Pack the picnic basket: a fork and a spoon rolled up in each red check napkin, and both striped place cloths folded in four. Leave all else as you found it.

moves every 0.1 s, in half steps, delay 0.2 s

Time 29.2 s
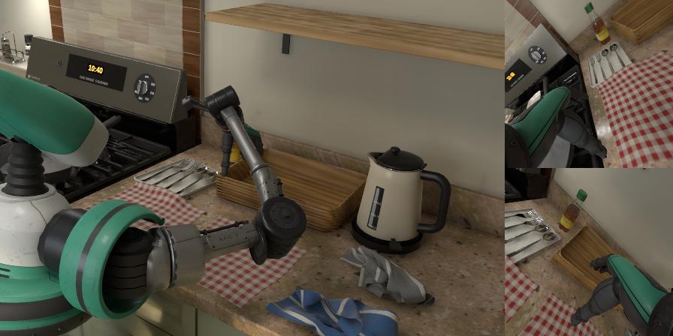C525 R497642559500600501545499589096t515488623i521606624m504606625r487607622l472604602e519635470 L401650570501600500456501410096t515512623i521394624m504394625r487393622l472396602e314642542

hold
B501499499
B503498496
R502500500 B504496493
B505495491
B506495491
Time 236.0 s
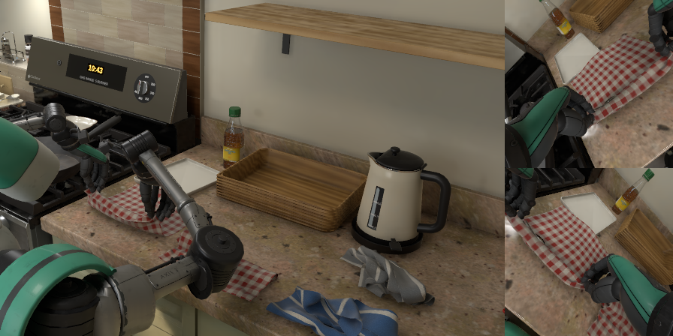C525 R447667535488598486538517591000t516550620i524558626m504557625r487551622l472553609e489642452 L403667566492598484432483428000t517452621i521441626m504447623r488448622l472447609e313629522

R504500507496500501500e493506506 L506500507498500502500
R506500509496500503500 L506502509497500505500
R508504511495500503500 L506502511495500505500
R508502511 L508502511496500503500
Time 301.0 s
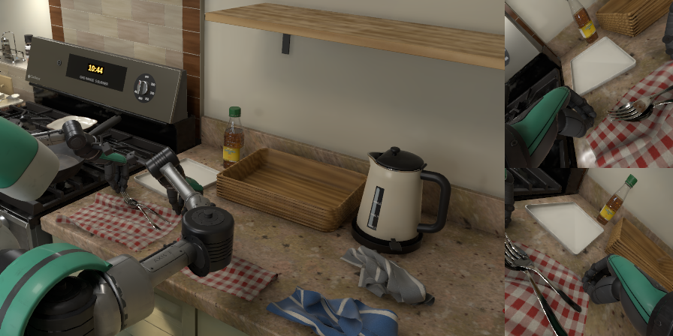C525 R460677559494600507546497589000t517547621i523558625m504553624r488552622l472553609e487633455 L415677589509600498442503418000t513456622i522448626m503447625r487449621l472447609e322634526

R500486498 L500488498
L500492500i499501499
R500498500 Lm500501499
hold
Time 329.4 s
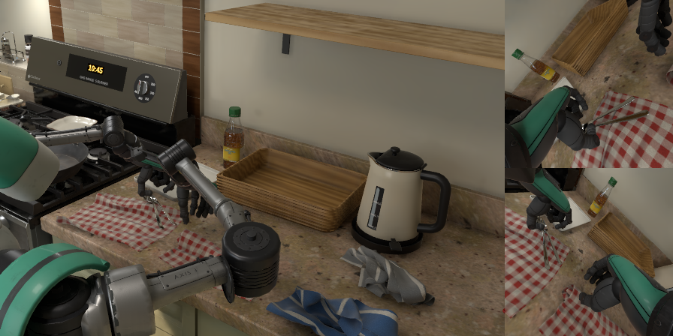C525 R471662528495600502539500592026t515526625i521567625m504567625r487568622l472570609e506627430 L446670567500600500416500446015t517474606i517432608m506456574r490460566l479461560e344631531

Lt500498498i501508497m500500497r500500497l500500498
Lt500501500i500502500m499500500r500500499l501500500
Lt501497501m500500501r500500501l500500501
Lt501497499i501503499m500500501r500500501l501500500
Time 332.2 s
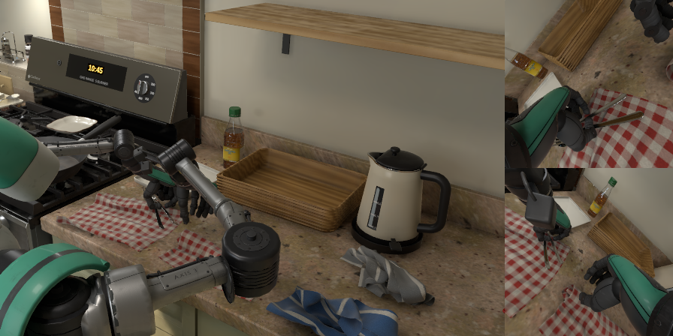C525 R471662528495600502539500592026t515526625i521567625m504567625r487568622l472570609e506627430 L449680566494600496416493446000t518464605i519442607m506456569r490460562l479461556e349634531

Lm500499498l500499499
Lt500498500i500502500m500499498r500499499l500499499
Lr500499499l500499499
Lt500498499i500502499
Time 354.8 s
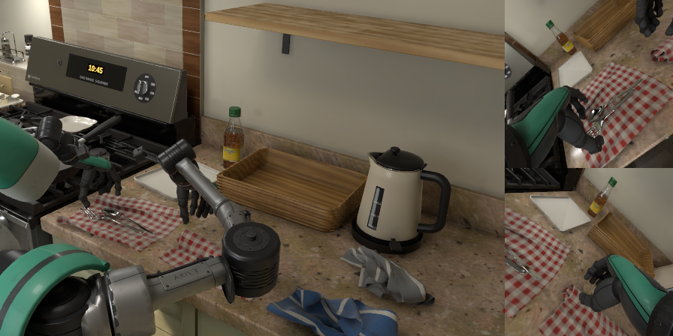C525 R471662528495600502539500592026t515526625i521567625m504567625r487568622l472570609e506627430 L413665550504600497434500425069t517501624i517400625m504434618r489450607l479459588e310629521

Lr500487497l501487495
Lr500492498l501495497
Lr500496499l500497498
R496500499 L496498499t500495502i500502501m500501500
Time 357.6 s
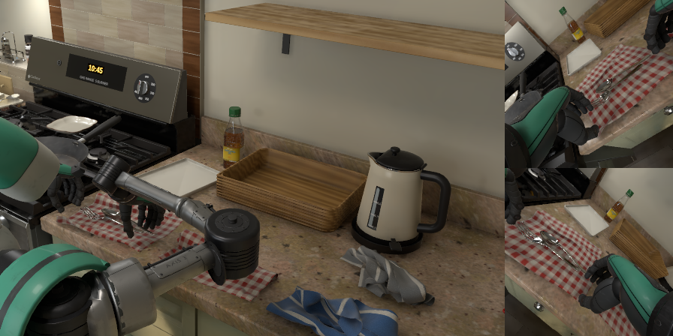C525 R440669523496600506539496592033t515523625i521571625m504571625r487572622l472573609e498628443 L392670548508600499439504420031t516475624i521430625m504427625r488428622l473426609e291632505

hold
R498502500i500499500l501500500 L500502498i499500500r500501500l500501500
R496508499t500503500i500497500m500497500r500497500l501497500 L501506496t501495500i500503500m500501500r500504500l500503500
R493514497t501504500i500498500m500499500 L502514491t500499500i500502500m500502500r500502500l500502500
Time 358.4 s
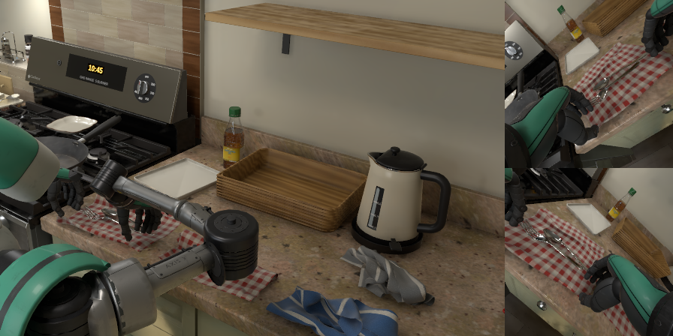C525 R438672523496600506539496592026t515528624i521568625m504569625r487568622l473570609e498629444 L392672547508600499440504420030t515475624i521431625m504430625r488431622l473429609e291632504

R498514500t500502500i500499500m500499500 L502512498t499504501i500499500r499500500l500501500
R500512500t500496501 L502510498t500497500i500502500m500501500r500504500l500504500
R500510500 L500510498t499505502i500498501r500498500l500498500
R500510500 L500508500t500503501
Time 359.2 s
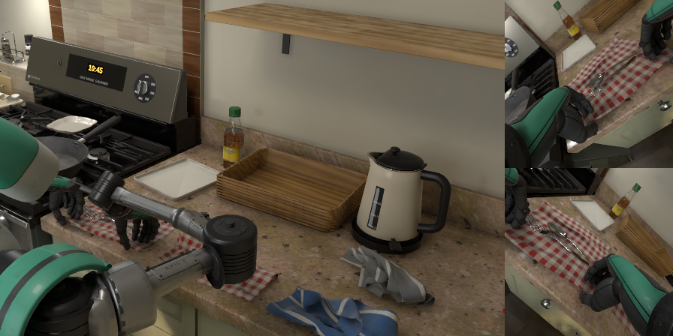C525 R437678523496600506539496592023t515528624i521566625m504567625r487567622l473569609e497631444 L393678546508600499440504420023t515472624i521434625m504434625r488433622l472431609e291633504

hold
R500504500
Rm501500501
Ri500499500m501499500r500499500l500499500 Li500501500m500501500r500501500l500501500
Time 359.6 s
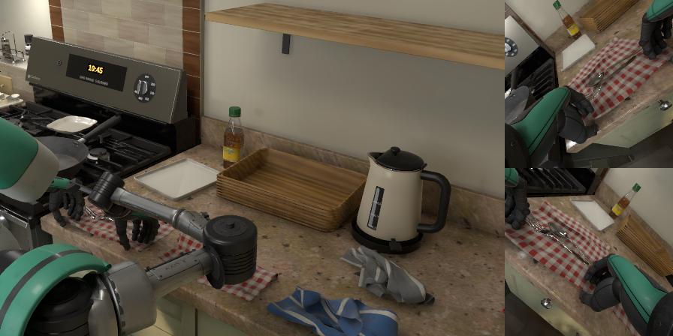C525 R437678522496600506539496592023t515528624i521567625m504567625r487567622l473569609e497631444 L393678546508600499440504420024t515472624i521434626m504433625r488433622l472431609e291633504

Rt500503499m501500500r500495500l500495500 Lt500499500
R500504502t500509498i500497499m500499499 Lt500498500i500503500m500502500r500503500l500503500
Rt501517495i500493498m500497499 Lt500497499m499500500r500506500l500506500
R502504502t501516495i499492498m500496499 L503502504t501490498i500505499m500502500r500506500
R502502502t502518493i499490497m500495499 Lt502481495i500509497m500504499l500504500
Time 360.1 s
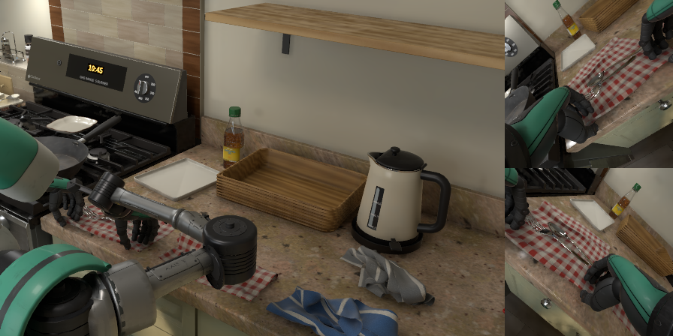C525 R437678523496600506539496592016t515533623i521564624m505565624r487563622l472565609e497632444 L393678546508600499440504420022t515472624i521436626m504435625r488435622l472433609e291633504

R502502502t502516493i499490497m500494499r500498500l500498500 L501500504t502482494i500509497m500504499r500502500
R500500502i500491497 L500500502t502479491i499512496m500506498r500502500l500502500
R500500502t502513494i500490497m500495499r500498500l500497500 L502500502t502482492i499511496m500506498r500502500l500502500
Rt502513494i500488496m500496499r500498500l500497500 L502498502r500502500l500502500
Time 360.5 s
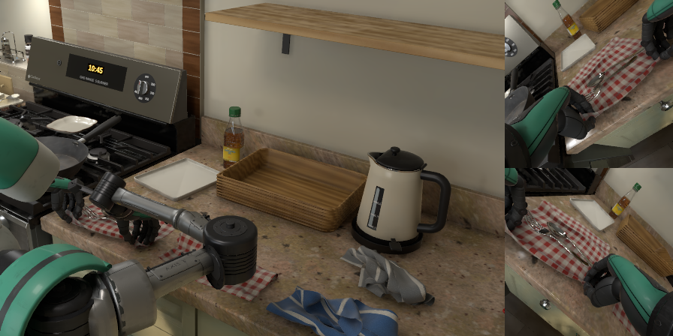C525 R437679523496600506539496592000t516547619i520559623m505560623r488561622l472563609e498632444 L393679546508600499440504420001t516457620i521443624m504439624r488440622l472438609e291633504

R502500502t502514494m500496499r500497500 L501498504t502483492i500514495m500504499r500503500l500503500
R503502504i499487496m500495499l500498500 Lr500503500
Rt502515493r500498500l500498500 L502500502t502483492i499516495m500504500r500503500l501503500
R500502502i499486495m500494498r500498500l500498500 Li498516494
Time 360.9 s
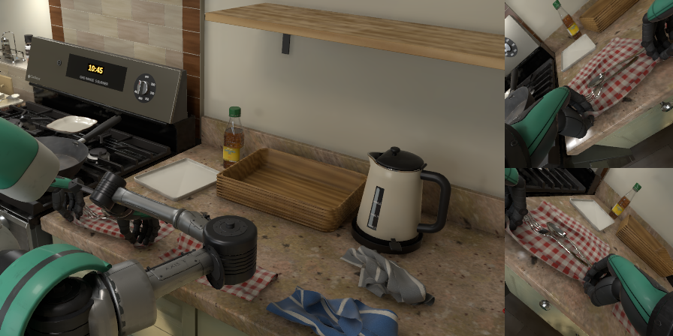C525 R438679523496600506539496592000t516548619i521559624m505558623r488558622l472560609e497632444 L393678547508600499440504420000t516453620i522442625m504444623r488443622l472441609e292633505

Rt503516492i500485495r500498500l500498500 Lt502483492i498516494m501504499r500502500l500502500
Rm500494498r500498500l500498500 Lt503482491i499517493m501504498r500502500l500502500
Rt503517492 Lm501505498r500502500l500502500
Ri499485494m500494498r500498500l500498500 L500500502t503481490
Rt502518491i499484494
hold
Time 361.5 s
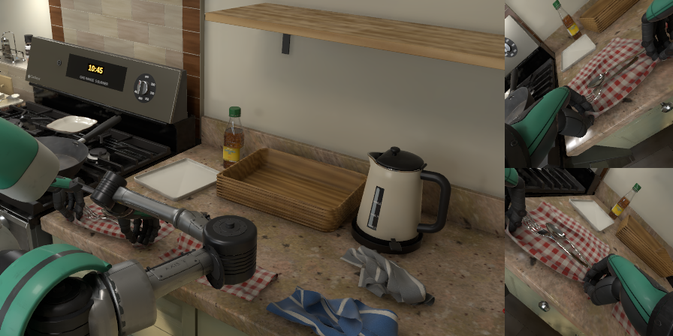C525 R438678524496600506539496592000t516548620i521559625m504556624r488554622l472556609e497632444 L394678547508600499440504420000t516453621i522442625m505445623r488447622l472446609e292633505

Rm500494498r500499500
hold
Ri499483493m501494497l500499500
Rt502519490 Li498518493
hold
Lr500501500
Lt502480490l500501500
Li496517493
Lm500504498
Lm500505498
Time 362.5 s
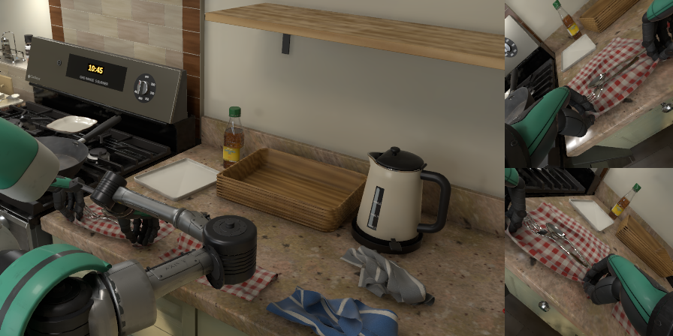C525 R438678524496600506539496592000t516548620i521558625m504555624r488553622l472554609e497632444 L394678547508600499440504420000t517453621i524443626m505446623r488448622l472446609e292633505

Li498518492
hold
Lr500501500
Lt502480490
Li496518493
Ll500501500
R500502500498500500500 L500498500
R500498502 L500494502498500502500t503479489i499519492m500505498
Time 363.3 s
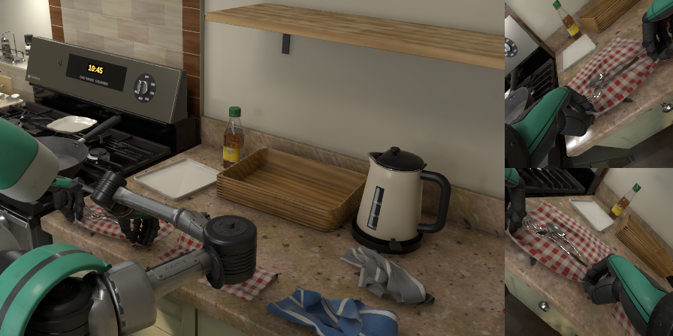C525 R438678524496600506539496592000t516548620i521558625m504555624r488553622l472554609e497632444 L394678547508600499440504420000t517453621i523442626m504446623r488449622l472447609e292633505

R500492502498500500500 L502490502i499520492
R502486502496500501500 L503486504498500500500
R502484500 L502484502498500500500r500501500
R500482502498500500500 L503484504496500503500l500501500
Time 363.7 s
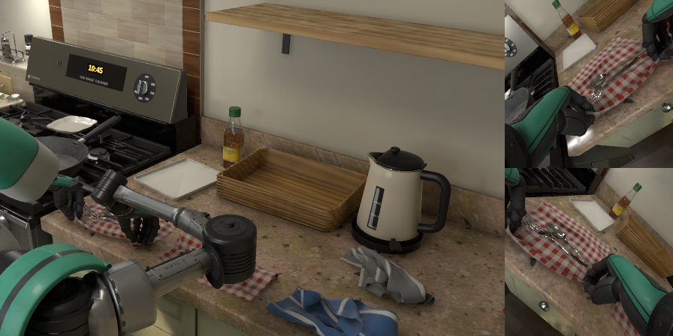C525 R438678524496600505539497592000t516548620i521558625m504555624r488553622l472554609e497631445 L394677547507600498439503420000t517453621i523443626m504447624r488449622l472448609e292633506

R501484504496500503500 L503486505496500503500m501505498
R504486507495500503500 L506488507496500503500
R506490509494500501500 L506490509495500505500t503478489
R506490511494500501500 L507490513495500505500
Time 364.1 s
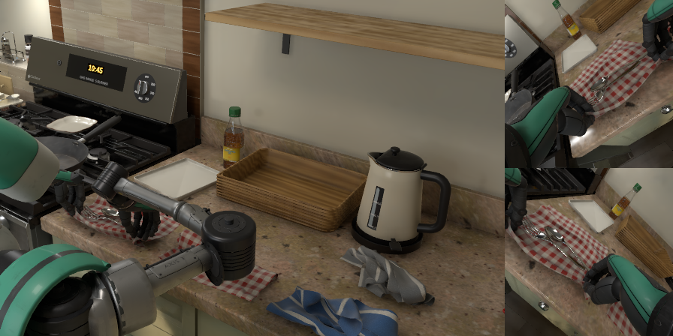C525 R438674524495600502539500592000t516548620i521558625m504555624r488553622l472554609e497630445 L394674548506600496439500420000t516453621i522443626m504447624r488450622l472448609e294632507

R508492511493500504500 L507492513495500503500
R508492511493500504500 L507492513495500503500
R507492513495500503500 L509492513495500505500m500506497e516490517
R507494513495500503500 L509494513495500505500i498521491
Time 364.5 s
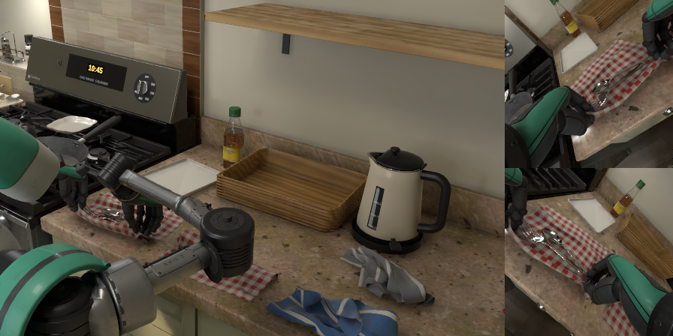C525 R439672526493600497539505592000t516548620i521558625m504555624r488553622l472554609e496629446 L396672550503600492439495421000t516453622i522442626m504447624r488450622l472449609e297632511

R509496513 L507496515
R509498513496500501500 L507498515496500503500
R507500513494500501500 L507498515495500503500
R507500513494500501500 L509500514495500503500
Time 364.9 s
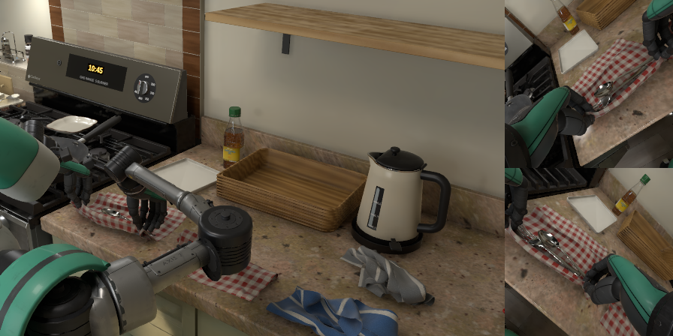C525 R441671529491599493539510592000t516548620i521559625m504555624r488553622l472554609e495628447 L397671553500599488440491421000t516453622i522442626m504447624r488450622l472449609e301631514

R507500513496500503500 L509500514496500503500
R509500513496500503500 L509498513496498503500
R509500513496502503500 L507498513496498503500
R509502513494502501500 L507500515496500503500
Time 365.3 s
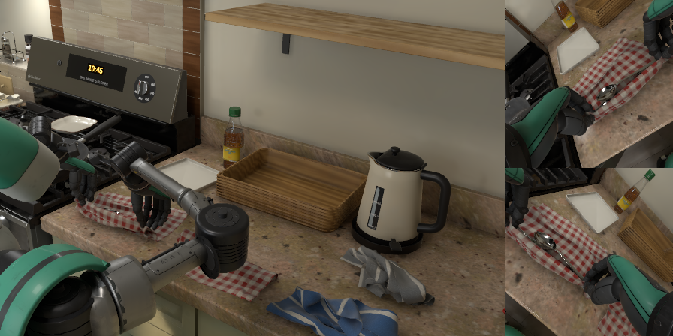C525 R442671532490599489539514591000t516548620i521559625m504555624r488553622l472554609e494629449 L399671556497599485440486421000t516453622i522442626m504447624r488450622l472449609e304630517

R507502515494500501500 L507502515497500505500
R507504515494500501500 L507502515495500505500
R509504513495500503500 L509502513495500503500
R509506513495500503500 L509502513495500503500
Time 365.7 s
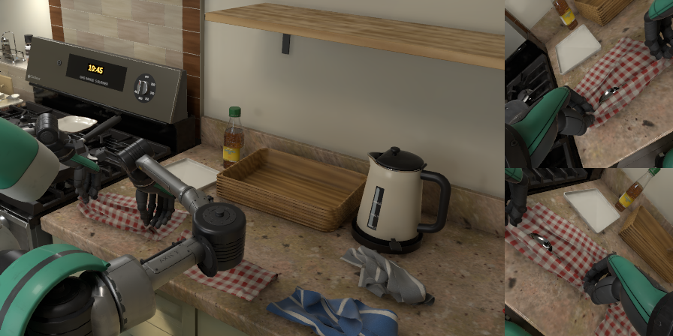C525 R444672534488598486539518590000t516548620i521559625m504555624r488553622l472554609e492629450 L401671559495598482441482421000t516453622i522442626m504447624r488450622l472449609e308630519

R507506513495500503500 L507504515495500505500
R507506513495500503500 L507504515495500505500
R509504513494500501500 L507504513495500503500
R506504511494500501500 L506502511496500503500
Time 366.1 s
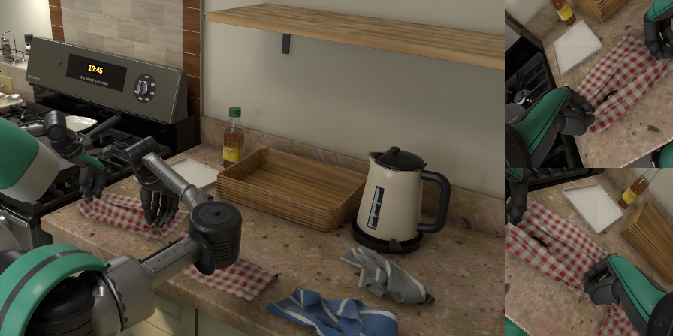C525 R446673537486597481538523590000t516548620i521559625m504555624r488553622l472554609e490629452 L402672562492597478441477422000t516453622i522442626m504447624r488450622l472449609e313630522

R504502507 L504502509496500503500
R503500504498500500500
hold
L500498500
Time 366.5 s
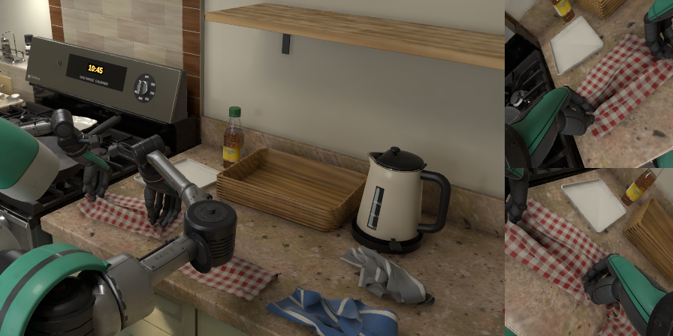C525 R447674539485596477538527588000t516548620i521559625m504555624r488553622l472554609e488630454 L403672564489596474442473423000t516453622i522442626m504447624r488450622l472449609e316630524

hold
R500500500
hold
hold
R500500500
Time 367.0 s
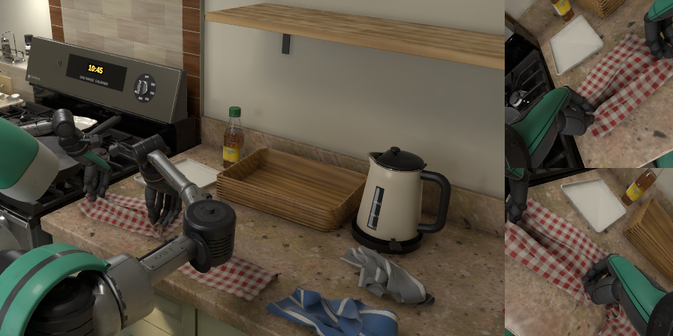C525 R447674539485596477538527588000t516548620i521559625m504555624r488553622l472554609e488630454 L404672564489596474442473423000t516453622i522442626m504447624r488450622l472449609e316630524

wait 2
R502500500 L500502502
R502502502498500500500 L502504502
R502504502 L503506505498500502500
R501506504498500502500 L504506507496500503500
R503506504498500502500 L506508509
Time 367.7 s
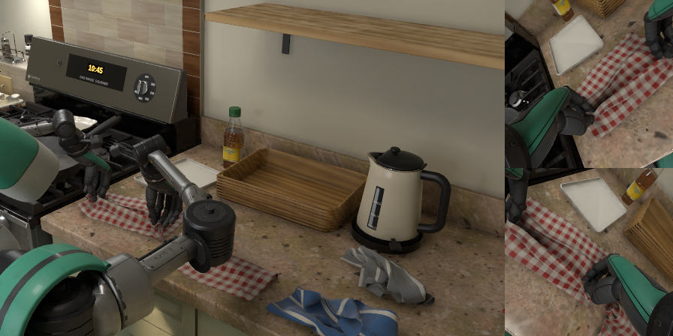C525 R448675540484596476538528588000t516548620i521559625m504555624r488553622l472554609e487630454 L404673565489596474442473423000t516453622i522442626m504447624r488450622l472449609e317630524

R503506504496500501500t502515492i499485494 L506508509498500500500
R503504504t501511495i499487495m500496498 L504506507t501485493i498516494m500504498r500499500l500499500
R503504504500500500500t501509497i499488496m500497499 L503504505t500499499i499507497m500499500r500495500l500495500
R500500502502500500500t500504499i499491497m500498499r500501500l500502500 L503500504502500500500t499511502i500499499m500494501r500493500l500492500
